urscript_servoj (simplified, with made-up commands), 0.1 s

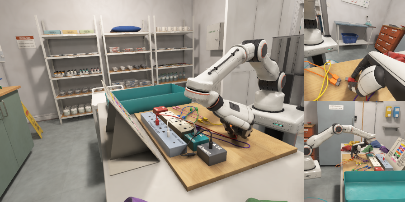R joints -3 52 59 -100 -145 123, 569 74 41, -39 -21 -89, -58 82 6, 5, tips 21 48 177, 22 86 178, 9 62 105, -14 57 94, -30 55 84. Torso joints 390. Base. Camera 1209 407 388, -53 -80 -29, -82 57 -6
servoj([-0.0438, 0.9075, 1.0243, -1.7500, -2.5280, 2.1513])
rq_move(247)
set_thumb([0.021, 0.048, 0.177])
set_index([0.022, 0.086, 0.178])
set_middle([0.009, 0.062, 0.105])
set_ring([-0.014, 0.057, 0.094])
set_little([-0.030, 0.055, 0.084])
set_torso([0.390])
set_base([0.000, 0.000, 0.0000])

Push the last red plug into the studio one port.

servoj([-0.0433, 0.9078, 1.0251, -1.7505, -2.5265, 2.1489])
rq_move(255)
set_thumb([0.021, 0.052, 0.177])
set_index([0.022, 0.081, 0.178])
set_ring([-0.014, 0.057, 0.093])
set_little([-0.029, 0.056, 0.084])
set_base([0.000, 0.000, -0.0003])
